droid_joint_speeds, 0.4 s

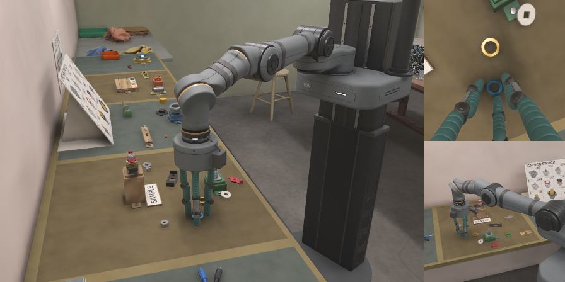R joints -8 -2 84 23 -26 88 -94, 729 115 14, 0 0 -100, -98 19 0, 38. Torso joints 817. Base. Camera 1226 772 562, -58 -71 -40, -77 64 0

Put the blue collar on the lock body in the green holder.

[0.00, 0.00, -0.01, 0.02, 0.00, -0.01, 0.00, 0.83, 0.000, 0.000, 0.000, 0.000]
